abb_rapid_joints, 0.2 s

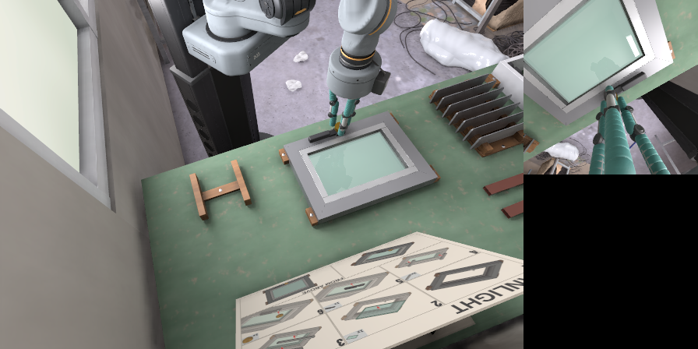R joints -14 30 14 142 -7 27 -2, 432 -22 61, 0 0 -100, -34 -94 0, 25. Torso joints 761. Base. Camera 640 -486 661, -39 33 -86, 75 66 -9
MoveAbsJ [-14.4,29.8,14.5,142.4,-7.2,26.9,-1.9], vmax, fine, tool0;
g_MoveTo 25.3;
Set_torso [760.6];
Set_base [0.0,0.0,0.0];

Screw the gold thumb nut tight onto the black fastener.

MoveAbsJ [-18.3,36.7,15.2,141.1,-6.2,27.4,22.5], vmax, fine, tool0;
g_MoveTo 16.6;
